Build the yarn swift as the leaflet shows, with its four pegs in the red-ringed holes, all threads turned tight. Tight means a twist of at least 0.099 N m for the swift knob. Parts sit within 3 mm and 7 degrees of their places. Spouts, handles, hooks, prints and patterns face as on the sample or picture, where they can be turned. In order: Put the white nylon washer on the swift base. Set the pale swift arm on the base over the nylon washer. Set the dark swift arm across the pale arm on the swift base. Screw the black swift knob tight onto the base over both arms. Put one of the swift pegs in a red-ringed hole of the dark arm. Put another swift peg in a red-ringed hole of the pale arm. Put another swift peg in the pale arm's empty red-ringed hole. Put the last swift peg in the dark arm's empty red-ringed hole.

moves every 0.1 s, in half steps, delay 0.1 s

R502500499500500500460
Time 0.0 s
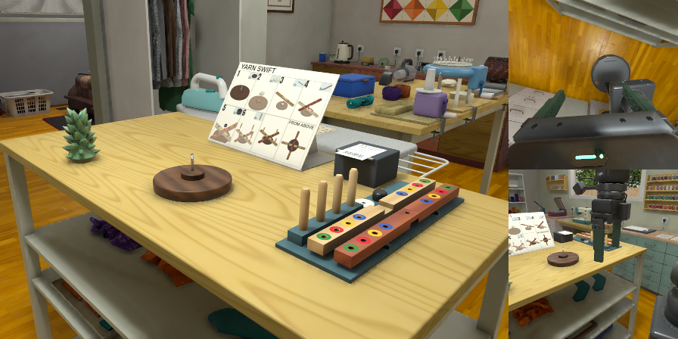C519 R326538446500600500592500460110e357460361

R513504505500502500460
R532508512500502500460
R555514521500508500469
R576520530500518500500
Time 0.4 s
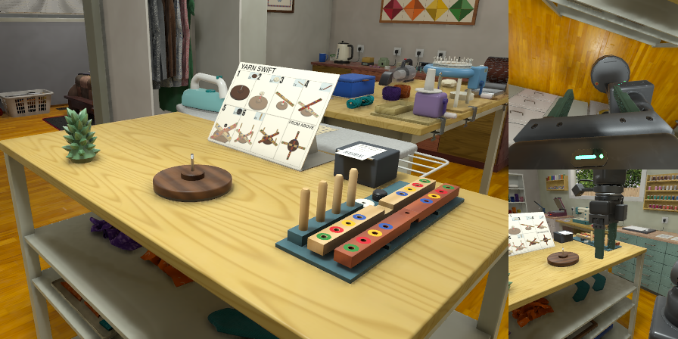C519 R330540448500600500591500459070e356460362

R590522537500522500500
R595520537500524500500
R595520537500524500500
R596518539501524497500
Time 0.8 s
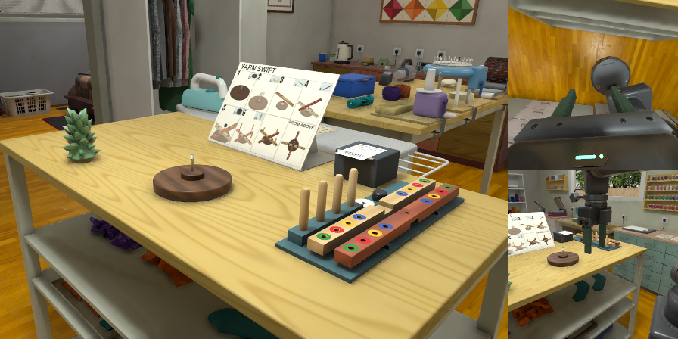C519 R353545457499600500582501442066e353459369

R593520538501524497500
R589524533501522497500
R570526526502516499500
R545528517
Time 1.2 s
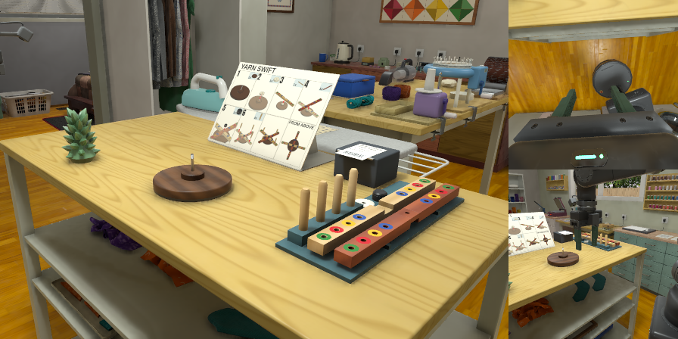C519 R370550464500600500572500431066e353460377

R521520508499502498500
R507508501
hold
hold
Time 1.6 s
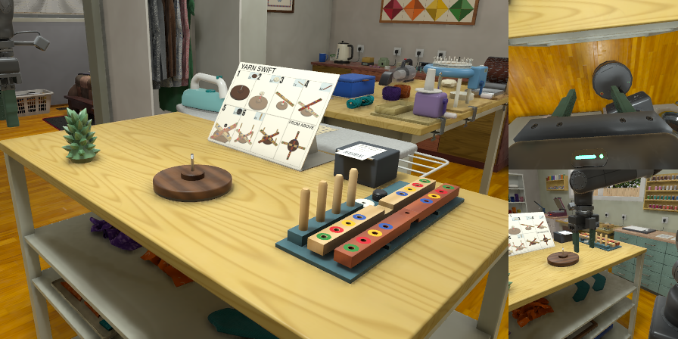C519 R374553465500600500571500429066e353460382

hold
hold
hold
R499498498
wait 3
B502497500
B507490500
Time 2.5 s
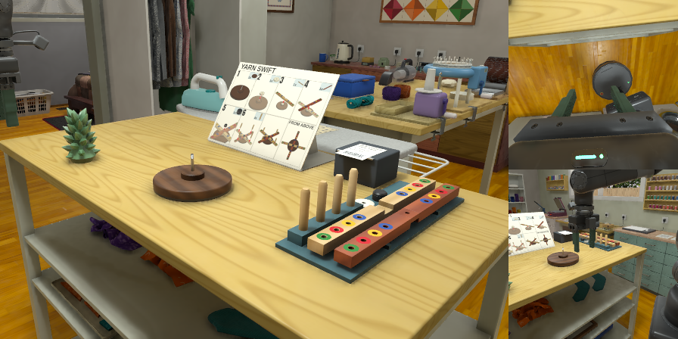C519 R374553465500600500571500429066e353460382

B513480500
B520471500
B525462500
B530456499
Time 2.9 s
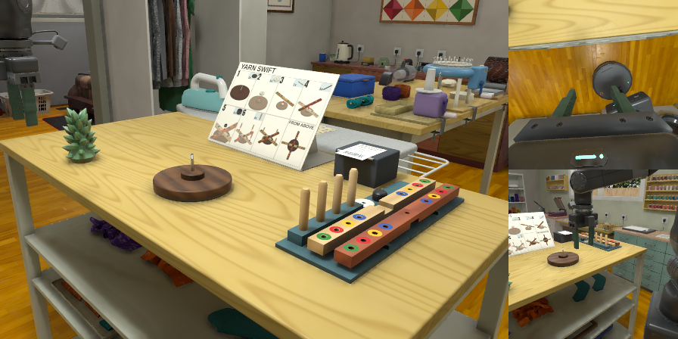C519 R385553467500600500571500429066e363460384

B533451499
B535448500
B535447500
B534449500
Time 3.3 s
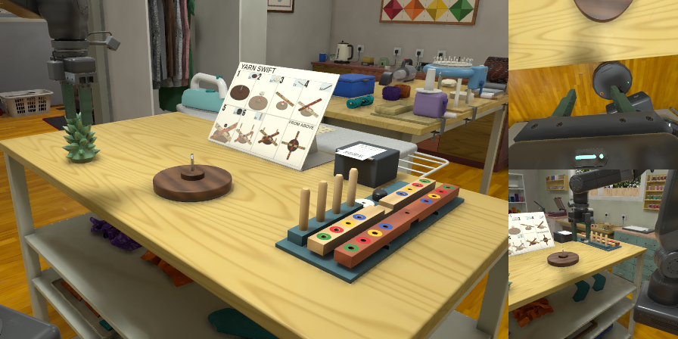C519 R412553472500600500571500429066e388460388

B533452500
B530456500
B526462499
B520469499
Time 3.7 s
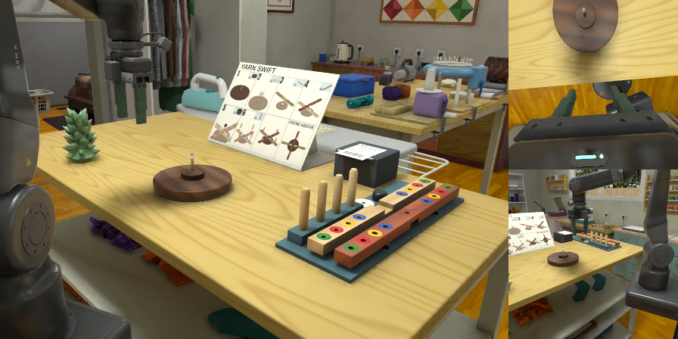C519 R437553477500600500571500429066e414460393

B514478500
B508488500
hold
hold
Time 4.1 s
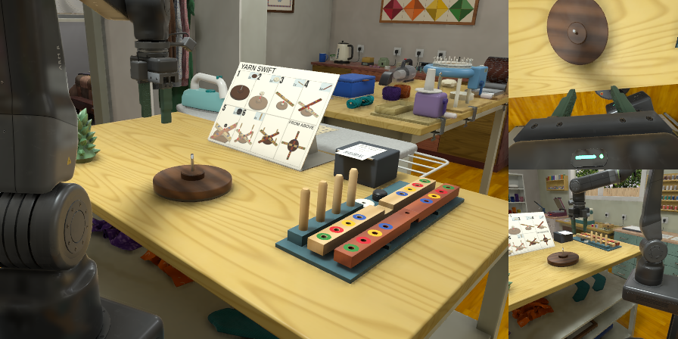C519 R447553478500600500571500429066e426460395

hold
hold
hold
R508478499500500500492
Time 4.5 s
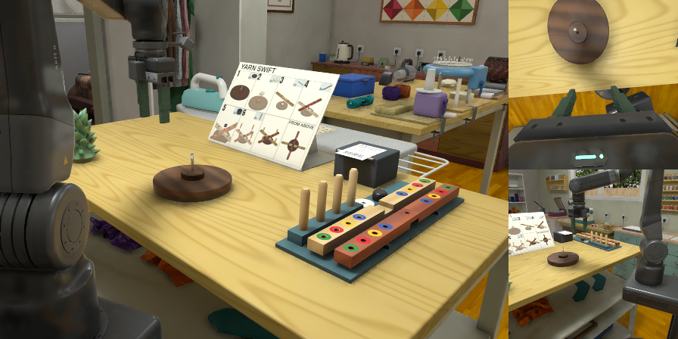C519 R447553479500600500571500429066e426460395

R521458497
R549452496
R576460495
R597476497
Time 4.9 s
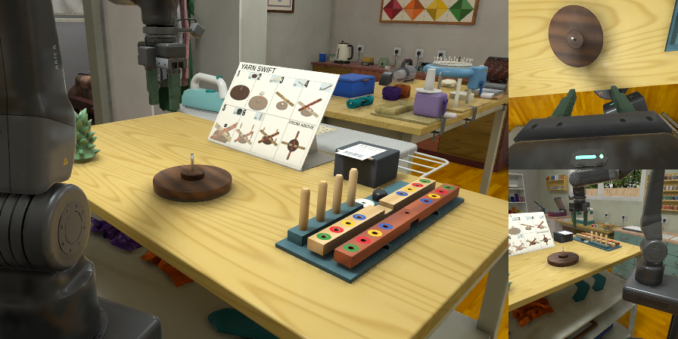C519 R457544478500600500571500429058e427460394

R604494498
R605508500
R604516502499502498500
R603522505
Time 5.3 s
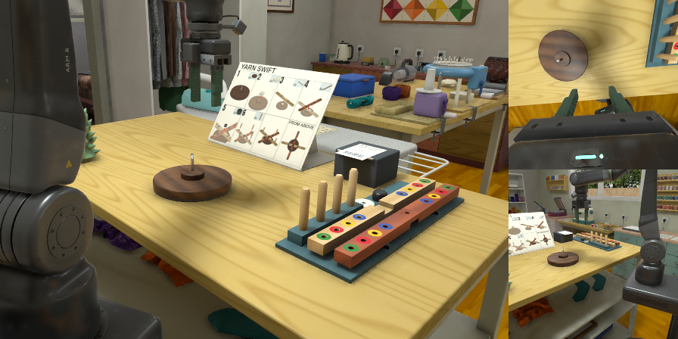C519 R480545478500600499570500429058e433462403

R601526506
R601528506
R601530506
R599530507
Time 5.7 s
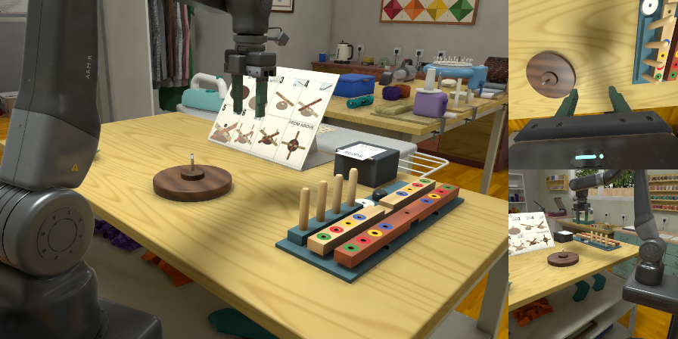C519 R500550480500600499570500429058e441465411

R598530505502502499500
R599528502502504499500
R600526499499508498500
R600526498499526498500
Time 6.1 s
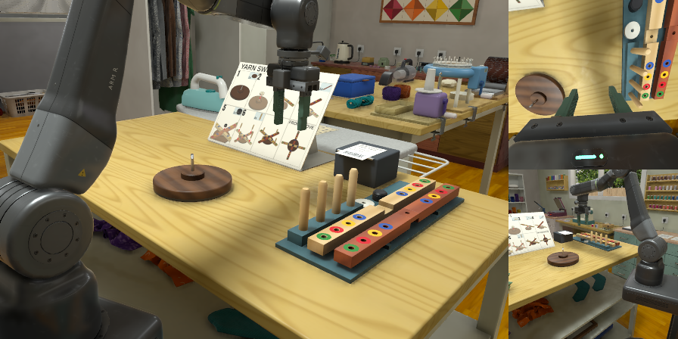C519 R523557481499600500568500427058e455471421

R598528494502546499500
R597530488502554499500
R595534487501556497500
R588546485499556498500
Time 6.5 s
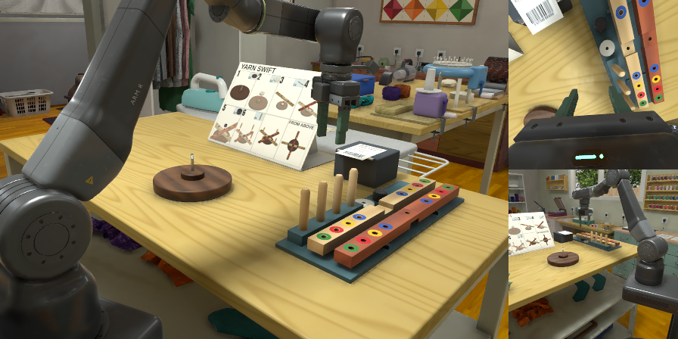C519 R545564479499600500540500408058e470480428

R576560484500556500500
R559574485502552499500
R539578489501544497500
R517566495499528498500
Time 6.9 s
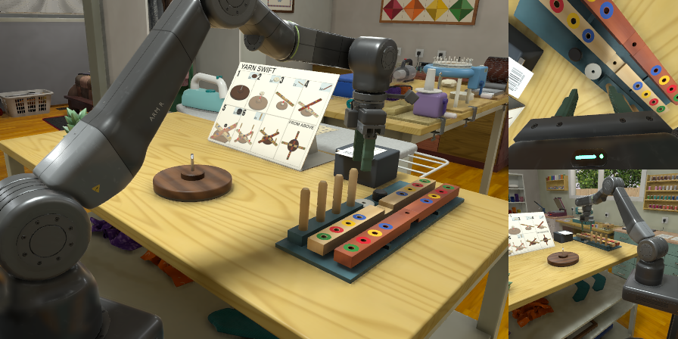C519 R561578476499600500500500400058e483491432

R504546498499512498500
R497520499
R497504497
hold
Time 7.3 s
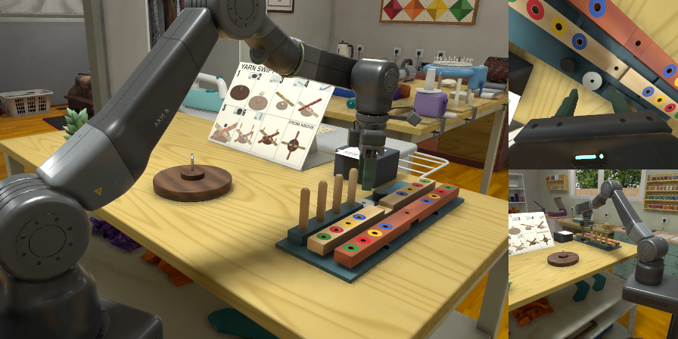C519 R563587476500600500490500400058e487495434

R497498499
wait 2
R496496500
R494496501
hold
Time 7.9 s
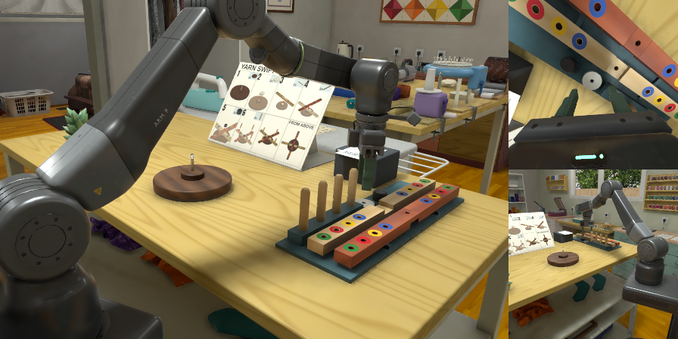C519 R563587476500600500491500400058e487495434

hold
hold
R504520498500500500497
R509542500
R505552502
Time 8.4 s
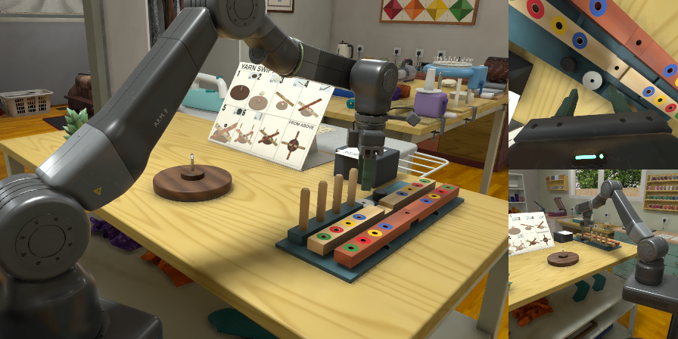C519 R563589476500600500491500400058e487496434

R500548500
R497534499
R497524499
hold
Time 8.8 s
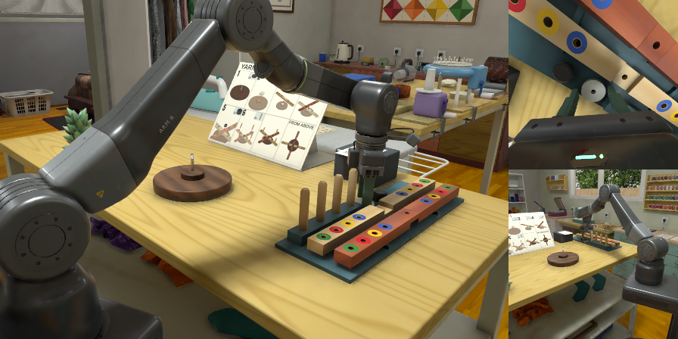C519 R564599476500600500491500400055e490501436

hold
hold
R497498499502500499482
hold
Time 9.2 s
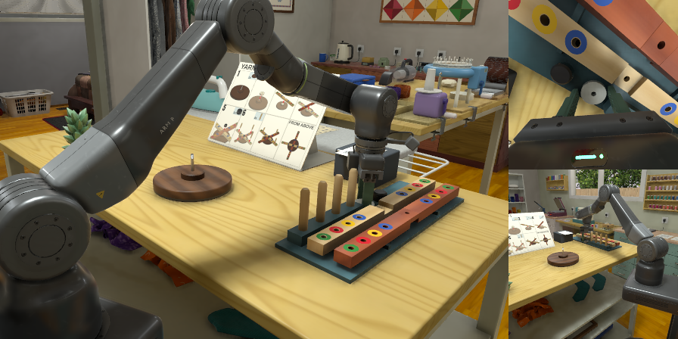C519 R564600477500600500491500400055e491501437

hold
hold
hold
hold
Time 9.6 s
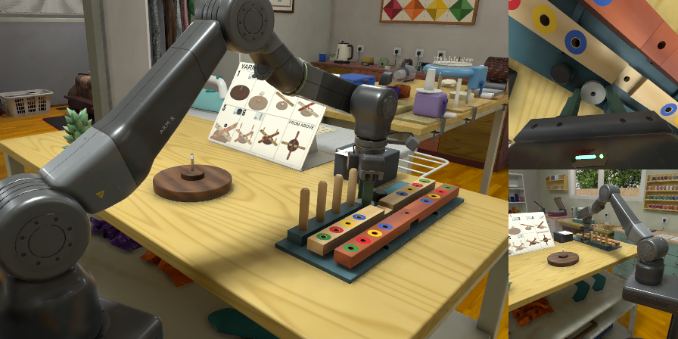C519 R564601477500600500491500400046e491501436

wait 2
R497476499
R496452500
R483434510500498500500
R469432524500494500500
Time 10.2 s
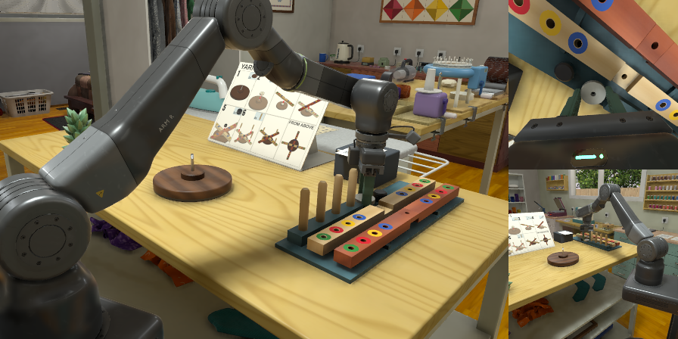C519 R564596477500600501491501400046e489499435

R447444539498482501500
R428458549498472501500
R421468550500468500500
R422474545500464500500
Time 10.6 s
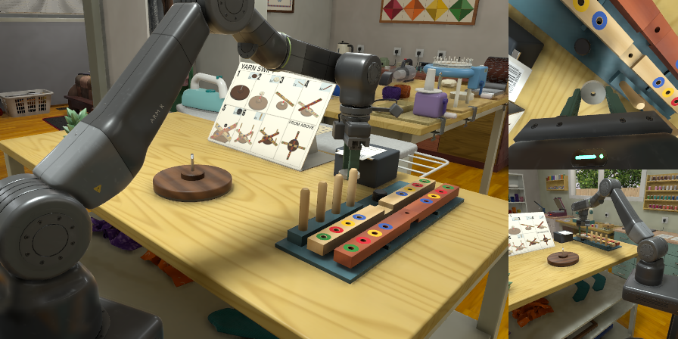C519 R553584485500600500503500400046e481493437

R420480542500464500500
R419482540501464502500
R418482536501464502500
R416486533500464500500
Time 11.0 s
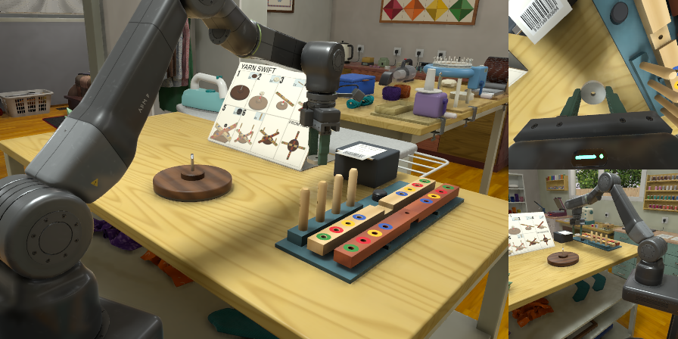C519 R536579495500600500531500405046e470487438

R413486530500464500500
R414486527500464500500
R413488525500464500500
R411490522501464502500
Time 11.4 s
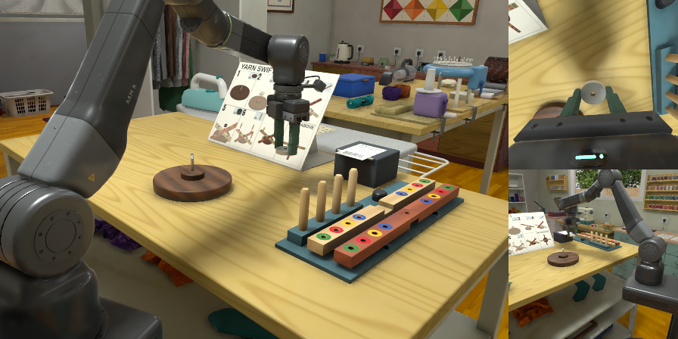C519 R517576502500600500556500417046e460482439

R411490517501464502500
R412490515500464500500
R409492512500464500500
R408494510500464500500
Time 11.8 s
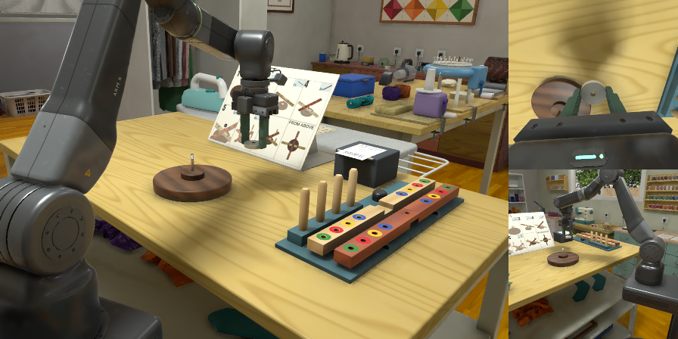C519 R498574506500600500577500436046e449478437

R408494505501464502500
R409496501501466502500
R406502495500470500500
R409508492500478500500
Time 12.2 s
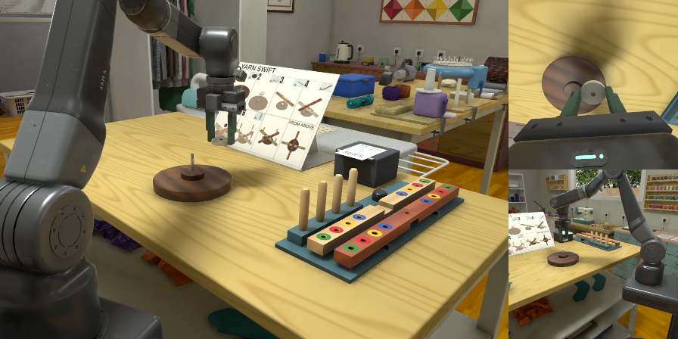C519 R475574508500600500592500462046e437473433

R431512493501488502500
R460516494501494502500
R483512496
hold
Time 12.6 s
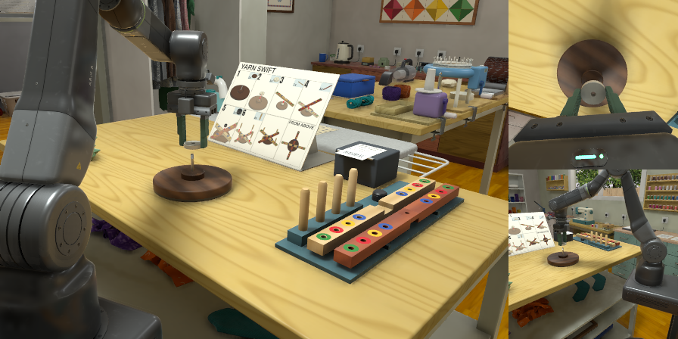C519 R462576507500600500595500470046e433472432

hold
hold
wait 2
R502500495
hold
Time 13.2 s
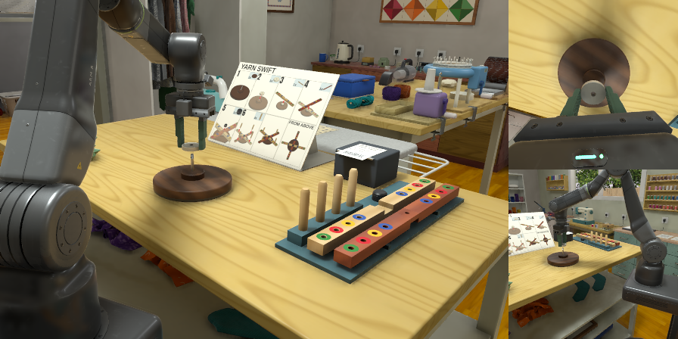C519 R462577507500600500595500470046e433472432

R501498497
hold
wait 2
R501504497
R501508497
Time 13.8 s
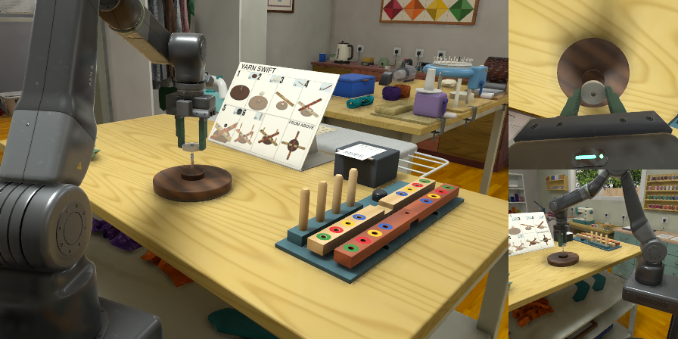C519 R462577507500600500595500470046e433472432

R499510498
R499510498
R499510498
R499510498
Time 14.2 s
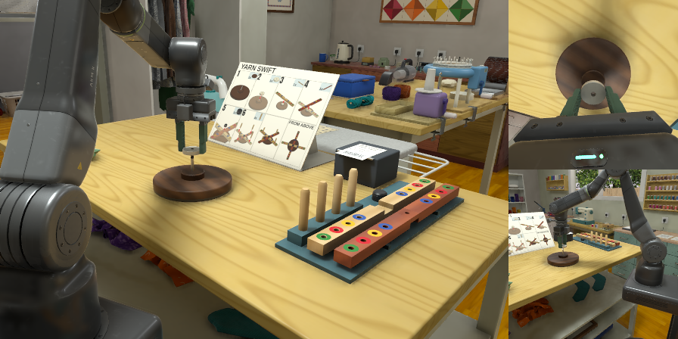C519 R462580507500600500595500470046e434473433

R499510498
R502508499
R502508499
R499510498
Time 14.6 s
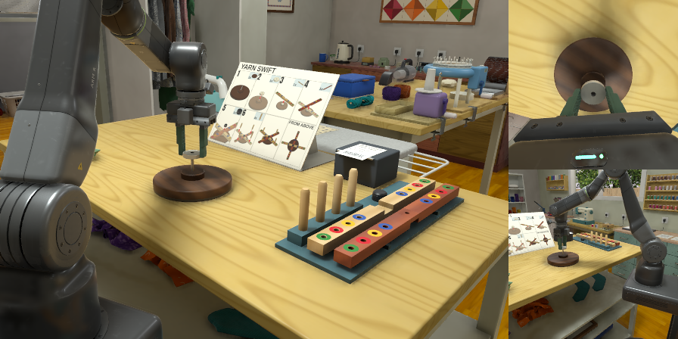C519 R462582507499600500595501470046e434473434

R499508498
R498502496
R498504496
R500504496
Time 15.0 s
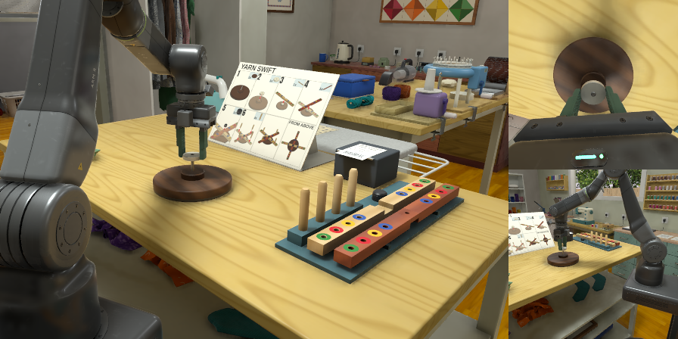C519 R462584507500600500595500470046e434474435

hold
R501498497
R501502497
R501506497
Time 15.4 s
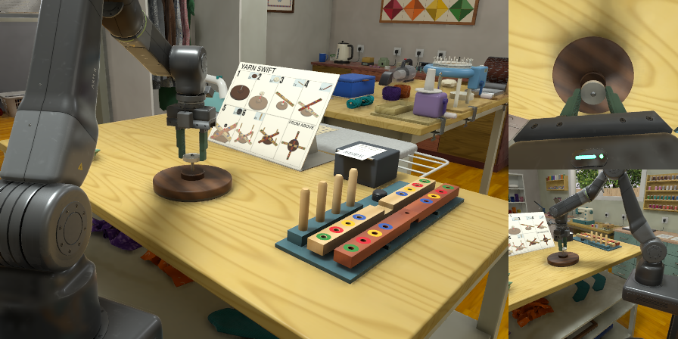C519 R462584507500600500595500470046e434474435

R501510497
R501510497
R501510497
R501510497
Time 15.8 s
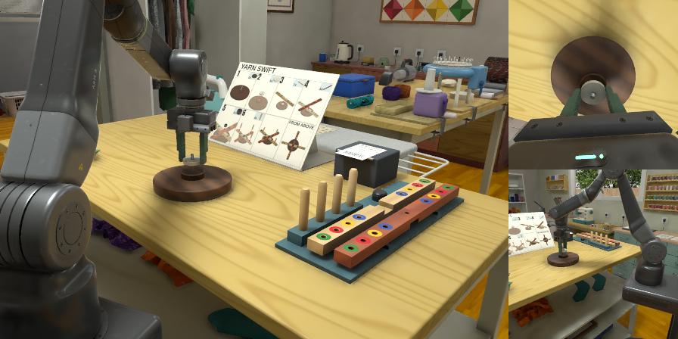C519 R462587507499600500595501470046e434475437

R501510497
R501508497
R501508497
R501510497
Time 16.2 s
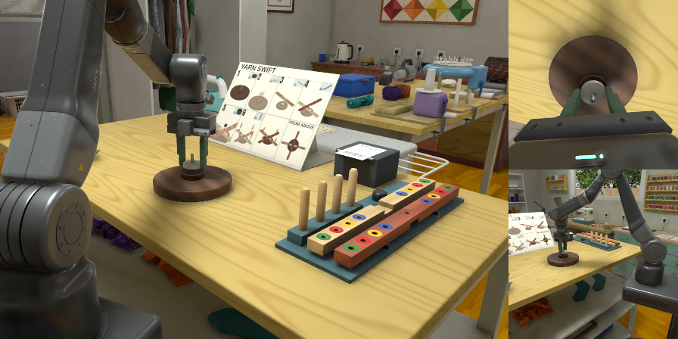C519 R462589507500600500595501470046e434475438

R499510498
R499510498
R499510498
R499510498
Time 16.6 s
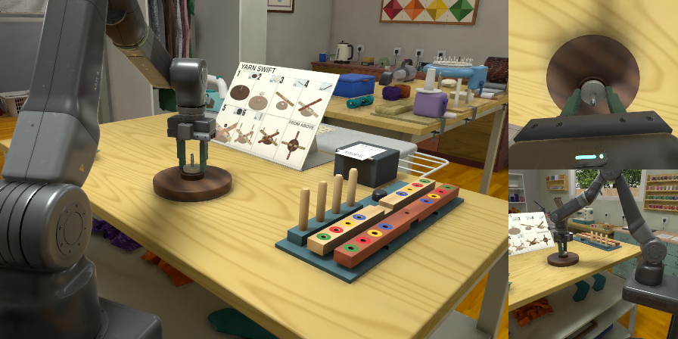C519 R462592507500600500595500470046e435476439

R500512496
R499498498
hold
hold
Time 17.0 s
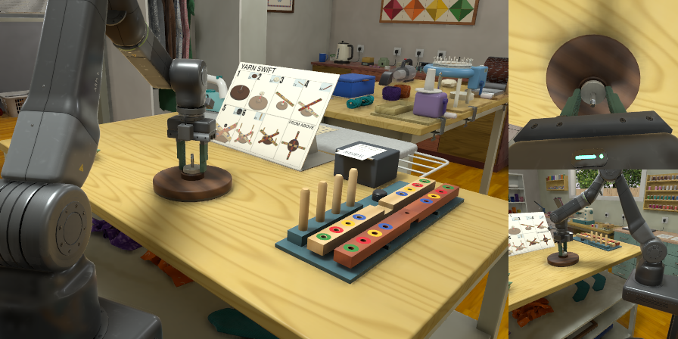C519 R462591507500600500595500470046e435476439

hold
hold
hold
R500498496500500500514
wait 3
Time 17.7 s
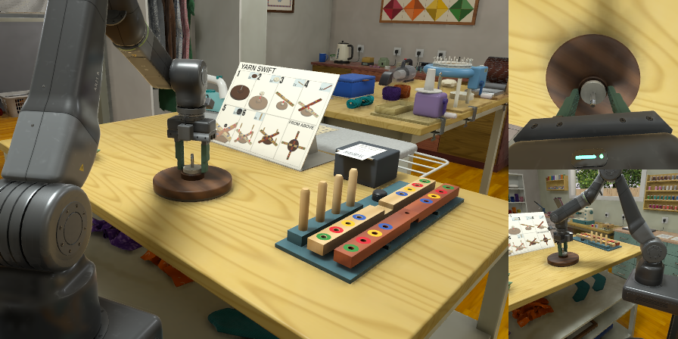C519 R462592507500600500595500470060e435476439

hold
hold
R499476498
R499450498500500500481
R508434499
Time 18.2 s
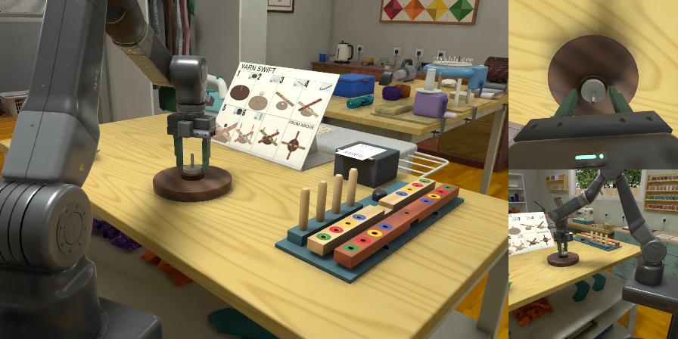C519 R462588507500600500595500470060e434475438

R522432499500502500500
R553448501500504500500
R585468500500506500500
R603486496500510500500
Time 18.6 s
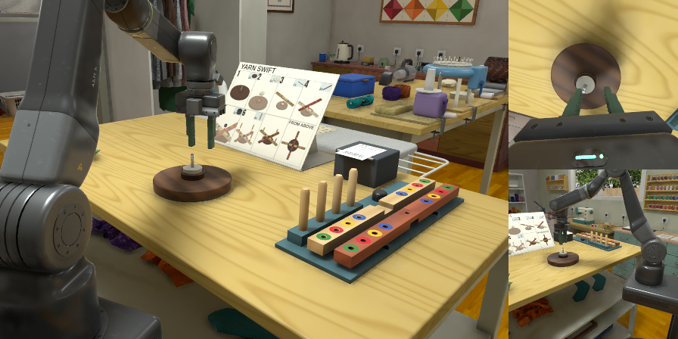C519 R470576507500600500595500468041e436473433

R606492493500512500500
R605498486500514500500
R606500482499514498500
R606502477501514497500
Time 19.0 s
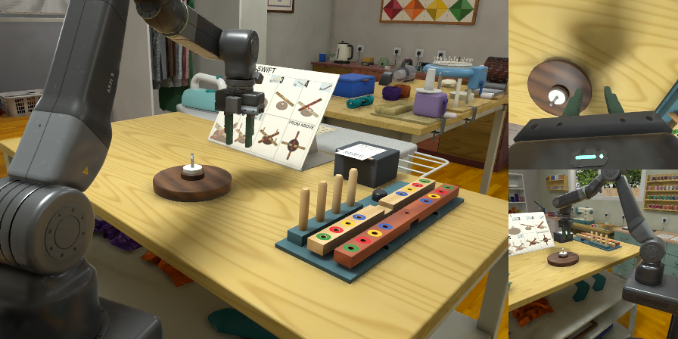C519 R494575505499600500591501459041e446476435

R603504476502514499500
R602506473500512500500
R603506470499512498500
R600504465499514498500
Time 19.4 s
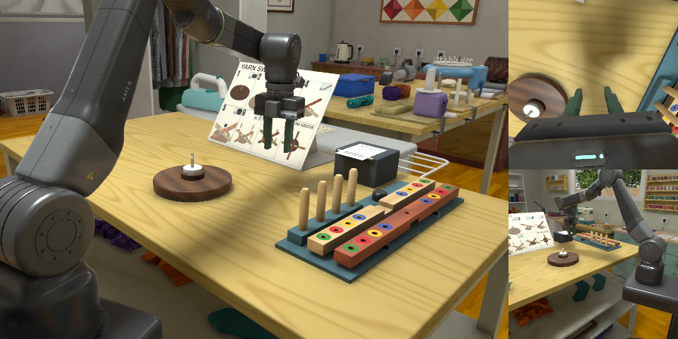C519 R518576500499600500587501450041e458481437

R599504461500514500500
R598506459502514499500
R597506457501514497500
R595506452499514498500
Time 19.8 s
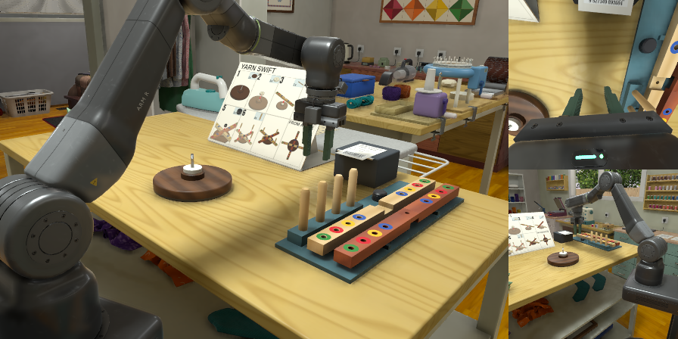C519 R543577490499600500580501440041e474488437

R591506449499514498500
R590508445500514500500
R587508444500512500500
R583510441499510498500
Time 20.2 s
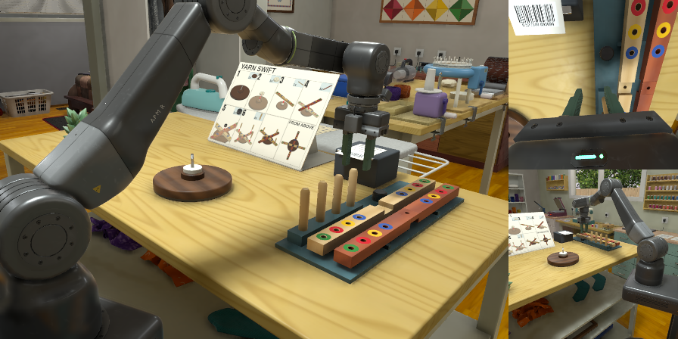C519 R561579480499600500574501433041e483493435

R573514444499506498500
R550518456500504500500
R529520472
R510512487
